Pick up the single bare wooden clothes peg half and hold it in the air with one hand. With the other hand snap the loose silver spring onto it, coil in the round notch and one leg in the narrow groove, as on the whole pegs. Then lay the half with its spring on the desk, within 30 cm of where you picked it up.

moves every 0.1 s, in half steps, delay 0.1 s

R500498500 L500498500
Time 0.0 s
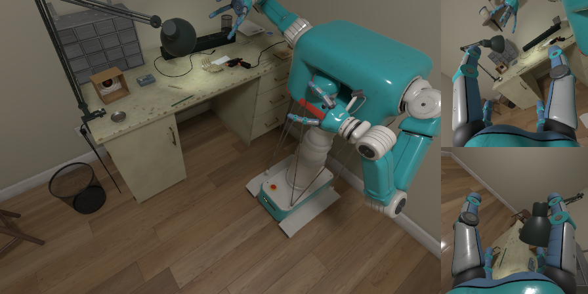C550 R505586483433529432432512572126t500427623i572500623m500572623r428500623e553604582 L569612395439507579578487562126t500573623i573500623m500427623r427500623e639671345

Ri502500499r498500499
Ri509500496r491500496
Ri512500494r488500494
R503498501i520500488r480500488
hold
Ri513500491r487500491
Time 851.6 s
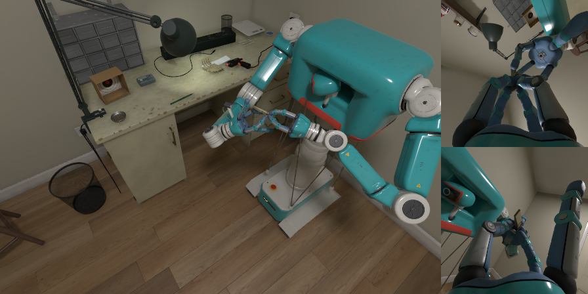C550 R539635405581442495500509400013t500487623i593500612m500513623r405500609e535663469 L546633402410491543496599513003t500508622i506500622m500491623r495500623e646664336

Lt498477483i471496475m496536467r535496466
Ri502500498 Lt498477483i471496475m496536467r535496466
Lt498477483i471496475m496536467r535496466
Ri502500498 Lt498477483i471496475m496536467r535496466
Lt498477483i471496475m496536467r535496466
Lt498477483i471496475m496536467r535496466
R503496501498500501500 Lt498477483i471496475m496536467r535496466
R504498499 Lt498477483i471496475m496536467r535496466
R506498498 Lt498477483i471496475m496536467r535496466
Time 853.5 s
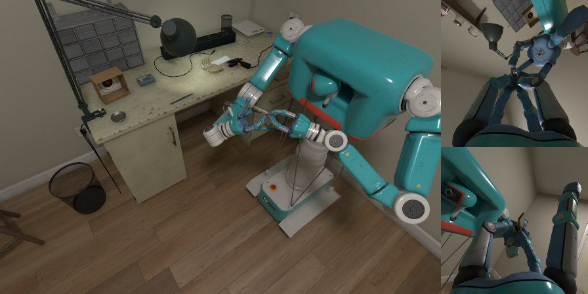C550 R539635406581442496500508400013t500487623i590500614m500513623r405500609e535664470 L546633402410491543496599513003t500508622i506500622m500491623r495500623e646664336

R500496496 Lt498477483i471496475m496536467r535496466
Lt498477483i471496475m496536467r535496466
Lt498477483i471496475m496536467r535496466
Lt498477483i471496475m496536467r535496466
Lt498477483i471496475m496536467r535496466
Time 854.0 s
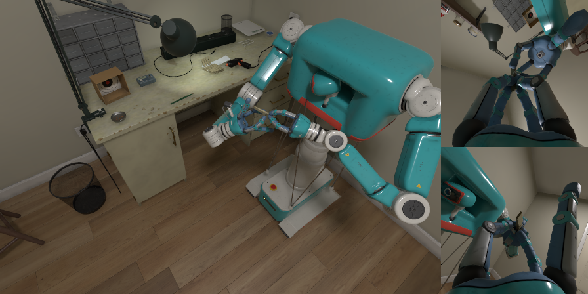C550 R539635406581442496500508400013t500487623i590500614m500513623r405500609e535664469 L546633402410491543496599513003t500508622i506500622m500491623r495500623e646664336

Lt498477483i471496475m496536467r535496466
Lt498477483i471496475m496536467r535496466
Rt500499500m500501500 Lt498477483i471496475m496536467r535496466
R503498501501508502500 Lt498477483i471496475m496536467r535496466
R503498501500516500500t500499500 Lt498477483i471496475m496536467r535496466
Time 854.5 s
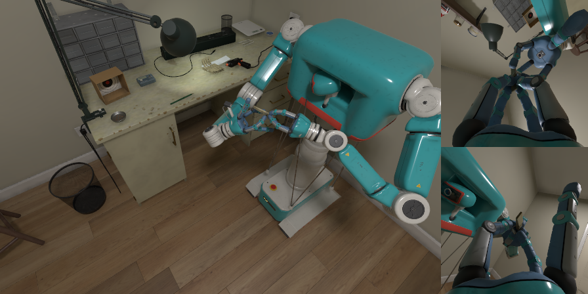C550 R540635405582442494498508400014t500486623i590500614m500514623r405500609e535664470 L546633402410491543496599514003t500508622i506500622m500491623r495500623e646664336

R504498505498530501500 Lt498477483i471496475m496536467r535496466
R508498504498542501500e519546557 Lt498477483i471496475m496536467r535496466
R508500504497548499500 Lt498477483i471496475m496536467r535496466
R510500503496548500500 Lt498477483i471496475m496536467r535496466
R508498504498540501500 Lt498477483i471496475m496536467r535496466
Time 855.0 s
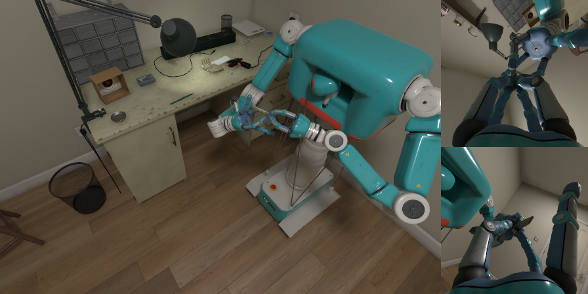C550 R541635405573442465461506408015t500486623i590500614m500514623r405500609e542676484 L546633402410491543496599514003t500508622i506500622m500491623r495500623e646664336

R505498502498528501500 Lt498477483i471496475m496536467r535496466
R503498501498514501500 Lt498477483i471496475m496536467r535496466
Lt498477483i471496475m496536467r535496466
Lt498477483i471496475m496536467r535496466
R503498501500500500500 Lt498477483i471496475m496536467r535496466
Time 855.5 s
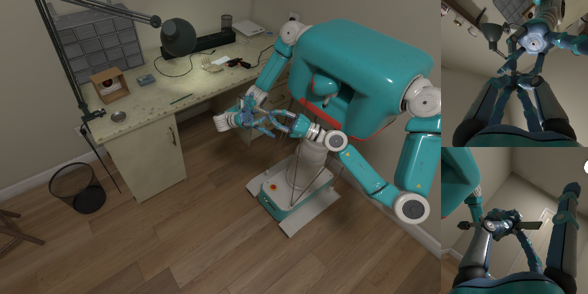C550 R541635405568442456449505414015t500485623i590500614m500514623r405500609e546679488 L546633402410491543496599513003t500508622i506500622m500491623r495500623e646664336

Lt498477483i471496475m496536467r535496466
Lt498477483i471496475m496536467r535496466
Rt500505500i506500495m500496500r499500499 Lt498477483i471496475m496536467r535496466
Lt498477483i471496475m496536467r535496466
Rt500506500m500495500 Lt498477483i471496475m496536467r535496466
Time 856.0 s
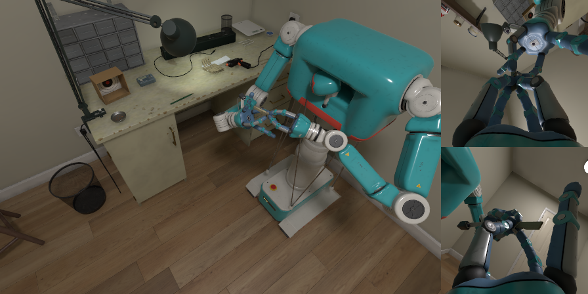C550 R541635405568442456449505414012t500487623i592500612m500513623r405500610e546679488 L546633402410491543496599513003t500508622i506500622m500491623r495500623e646664336

Rt500506500m500495500 Lt498477483i471496475m496536467r535496466
Rt500503498m500496498r499500499 Lt498477483i471496475m496536466r535496466
Rt500504496i498500502m500492495r501500501 Lt498477483i471496475m496536466r535496466
Ri496500504r503500503 Lt498477482i471496475m496536466r535496466
Rt500507498i495500504m500490496r504500503 Lt498477483i471496475m496536467r535496466
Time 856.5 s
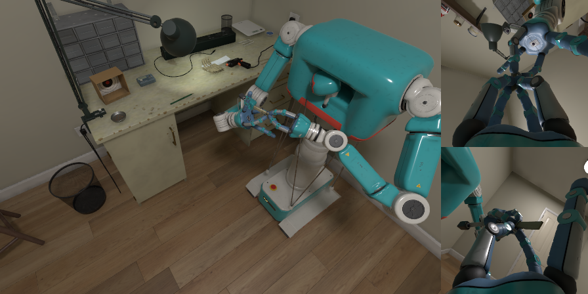C550 R541635405568442456449505414007t500490623i594500610m500510623r406500611e546679488 L547633402410491543496599513003t500508622i506500622m500491623r495500623e646664336

Rt500507498i495500504m500492497r504500503 Lt498477483i471496475m496536467r535496466
Ri496500503r503500502 Lt498477483i471496475m496536466r535496466
Ri496500503m500491496r504500503 Lt498477483i471496475m496536466r535496466
Rr505500503 Lt498477483i471496475m496536466r535496466
Lt498477482i471496475m496536466r535496466
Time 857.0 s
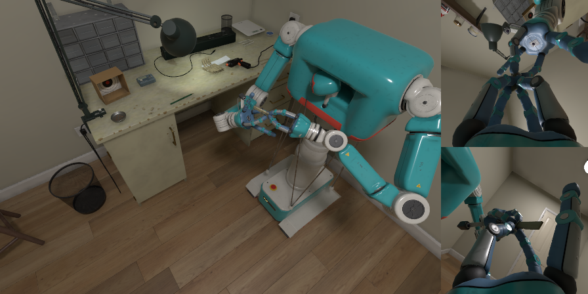C550 R541635405568442456449505414007t500491624i589500615m500511624r412500615e546679488 L546633402410491543496599513003t500508622i506500622m500491623r495500623e646664336

R501498502500504500500 Lt498477482i471496475m496536466r535496466
R501498502501510502500i498500501r503500502 Lt498477483i471496475m496536466r535496466
R501496504501520504500 Lt498477483i471496475m496536466r535496466
R501496504502528506500 Lt498477483i471496475m496536466r535496466
R501498504503534508500i498500501 Lt498477483i471496475m497536466r535496466
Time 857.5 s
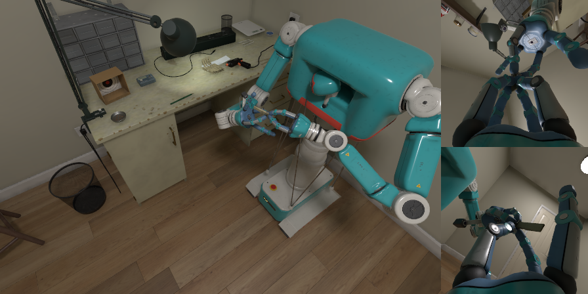C550 R541635406563444446437505422007t500491624i586500617m500511624r417500618e549682492 L546633402410491543496599513003t500508622i506500622m500491623r495500623e646664336

R501498504503538508500i497500502 Lt498477483i471496475m497536466r535496466
R502496506503540508500 Lt498477483i471496475m497536466r535496466
R504496505503540508500 Lt498477483i471496475m497536466r535496466
R504496505505540507500 Lt498477483i471496475m497536466r535496466
R503498503505540507500 Lt498477483i471496476m497536467r535496466
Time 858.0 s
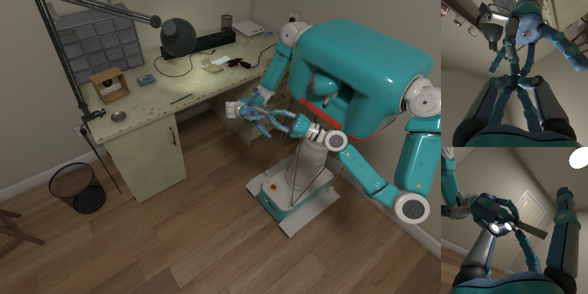C550 R541635406542450424413502451007t500491624i583500618m500511624r417500618e560687501 L546633402410491543496599513003t500508622i506500622m500491623r495500623e646664336

R503498503505538507500e535510532 Lt498477483i471496476m497536467r535496466
R503498503504536505500 Lt498477483i471496475m497536466r535496466
R503498503503530503500 Lt498477483i471496475m497536466r535496466
R503498501503522503500 Lt498477483i471496475m497536466r535496466
R501496502501514502500 Lt498477483i471496475m497536466r535496466
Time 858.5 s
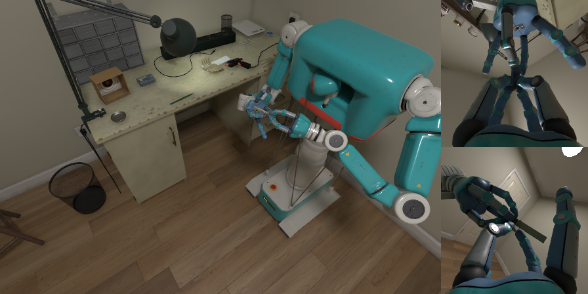C550 R541635406519455413402499479007t500491624i583500619m500511624r417500618e569689508 L547633402410491543496599513003t500508622i506500622m500491623r495500623e646664336

Lt498477483i471496475m497536466r535496466
Lt498477483i471496475m497536466r535496466
Lt498477483i471496475m497536466r535496466
Lt498477483i471496475m497536466r535496466
Rt500503499m500495498 Lt498477483i471496475m497536466r535496466
Rt500499500m500499500 Lt498477483i471496475m497536466r535496466
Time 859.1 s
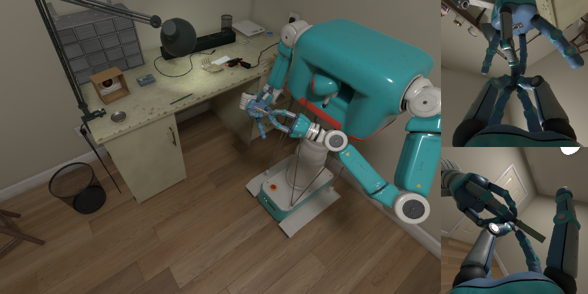C550 R541635406517454413402499482007t500491624i583500619m500511624r417500618e570689508 L547633402410491543496599513003t500508622i506500622m500491623r495500623e646664336

Rt500498500m500502500 Lt498477483i471496475m497536466r535496466
R502498499t500497500m500503500 Lt498477483i471496475m497536466r535496466
Rt500496500m500504499 Lt498477483i471496475m497536466r535496466
Rt500495500i504500498r496500498 Lt498477483i471496475m497536466r535496466
Rt500495499i508500494m500502499r492500494 Lt498477483i471496475m497536466r535496466
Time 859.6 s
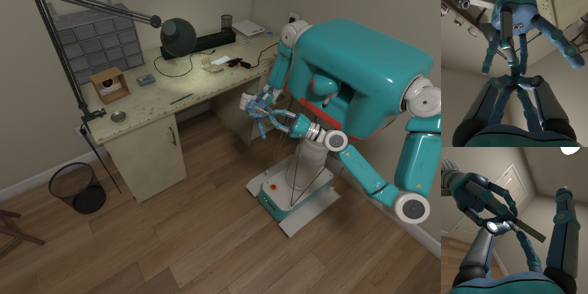C550 R541635406517454413402499482013t500488624i583500618m500514624r417500618e570689508 L547633402410491543496599513003t500508622i506500622m500491623r495500623e646664336

Rt500496500i509500494r491500493 Lt498477483i471496475m497536466r535496466
Rt500499500i505500496r492500494 Lt498477483i471496475m497536466r535496466
Ri505500496m500499500r492500493 Lt498477483i471496475m497536466r535496466
R501498502500498500500t500501500r493500494 Lt498477483i471496475m497536466r535496466
R499498503500494500500r494500495 Lt498477483i471496475m497536466r535496466
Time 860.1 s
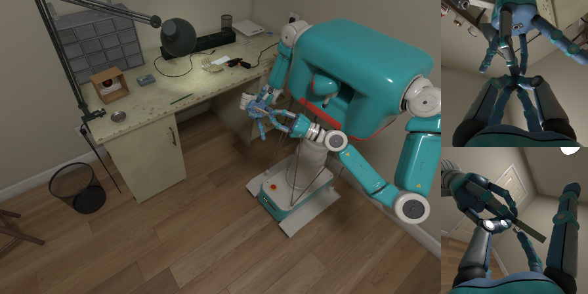C550 R541635406517454413402499481017t500485623i591500613m500515623r408500612e570689508 L547633402410491543496599513003t500508622i506500622m500491623r495500623e646664336

R498500501502486499500i503500497r498500498 Lt498477483i471496475m497536466r535496466
R497502499499472498500i503500497r497500497 Lt498477483i471496475m497536466r535496466
R495502498498456494500i503500497 Lt498477483i471496475m497536466r535496466
R495498498495442491500i505500496 Lt498477482i471496475m497536466r535496465
R495498498494436489500 Lt498477482i471496475m497536466r535496465
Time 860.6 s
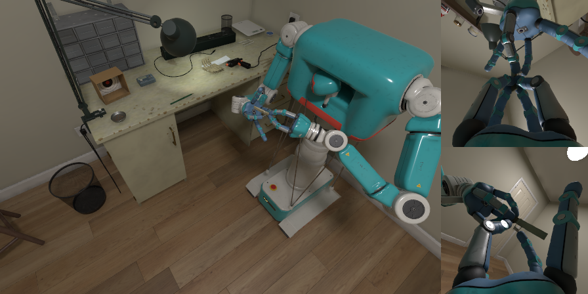C550 R540636406538453421410501456016t500485623i591500613m500514623r405500609e562688505 L547633402410491543496599513003t500508622i506500622m500491623r495500623e646664336

R494498496496434489500 Lt498477483i471496475m497536466r535496466
R494498496497434491500 Lt498477483i471496475m497536466r535496466
R496498495497436491500 Lt498477483i471496475m497536466r535496466
R498498494498436488500 Lt498477483i471496475m497536466r535496466
R500498494500434487500 Lt498477483i471496475m497536466r535496466
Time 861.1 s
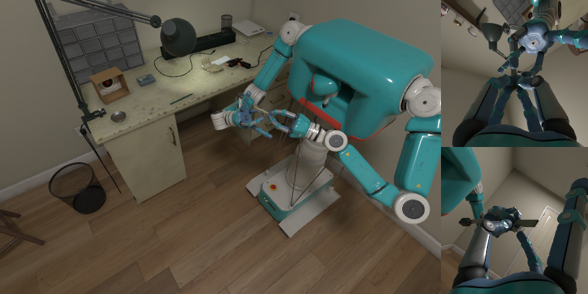C550 R539636406573443463459506409016t500485623i596500609m500514623r404500608e541675485 L546633402410491542496599513003t500508622i506500622m500491623r495500623e646664336

R500498496500440489500 Lt498477483i471496475m497536466r535496466
R500498496501450491500 Lt498477483i471496475m497536466r535496466
R501496497502466493500 Lt498477483i471496475m497536466r535496466
R502494499501480497500 Lt498477483i471496475m497536466r535496466
R502496499500492500500 Lt498477483i471496475m497536466r535496466
